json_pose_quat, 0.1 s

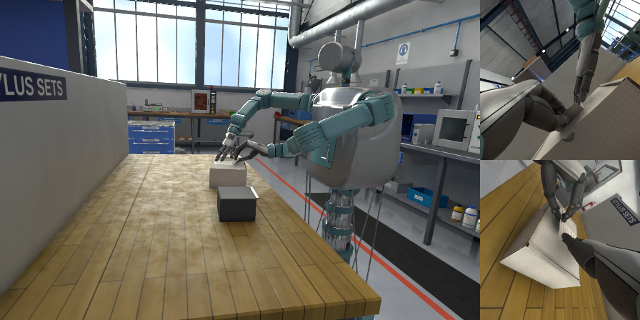R 548 -166 66, 23 -7 -97, 45 89 4, 31, tips 56 104 74, 27 144 96, 4 154 101. L 512 -40 106, 76 -12 -64, -62 15 -77, 0, tips 15 -40 124, 21 -53 125, 5 -52 124. Base. Camera 767 1152 365, -21 -95 -21, -98 21 5
{"right": {"position": [0.548, -0.166, 0.066], "rotation": [0.124, 0.233, 0.964, -0.008], "gripper": 0.031, "thumb": [0.056, 0.104, 0.074], "index": [0.027, 0.144, 0.096], "middle": [0.004, 0.154, 0.101]}, "left": {"position": [0.512, -0.040, 0.106], "rotation": [0.285, -0.570, 0.704, -0.313], "gripper": 0.000, "thumb": [0.015, -0.040, 0.124], "index": [0.021, -0.053, 0.125], "middle": [0.005, -0.052, 0.124]}, "base": [0.000, 0.000, 0.000]}

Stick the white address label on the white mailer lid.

{"right": {"position": [0.547, -0.167, 0.060], "rotation": [0.118, 0.231, 0.965, -0.028], "gripper": 0.027, "index": [0.028, 0.141, 0.100], "middle": [0.006, 0.150, 0.105]}, "left": {"position": [0.515, -0.040, 0.110], "thumb": [0.015, -0.038, 0.124], "middle": [0.005, -0.054, 0.124]}}
